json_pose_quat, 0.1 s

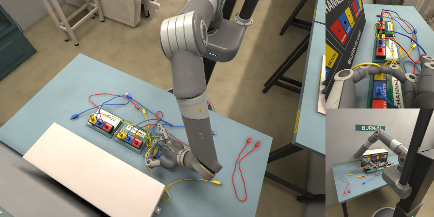R 599 2 78, -3 -79 -61, -100 4 -1, 0, tips 0 -11 156, 30 111 168, 0 8 158, -30 111 168. Base. Camera 778 136 839, -44 -20 -87, -43 90 1
{"arm": {"position": [0.599, 0.002, 0.078], "rotation": [0.314, 0.621, -0.649, 0.307], "gripper": 0.000, "thumb": [0.000, -0.011, 0.156], "index": [0.030, 0.111, 0.168], "middle": [0.000, 0.008, 0.158], "ring": [-0.030, 0.111, 0.168]}, "base": [0.000, 0.000, 0.000]}

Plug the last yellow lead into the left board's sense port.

{"arm": {"position": [0.599, 0.002, 0.067], "rotation": [0.314, 0.622, -0.649, 0.306], "thumb": [0.000, 0.001, 0.149], "index": [0.030, 0.103, 0.173], "middle": [0.000, -0.014, 0.145], "ring": [-0.030, 0.103, 0.173]}}
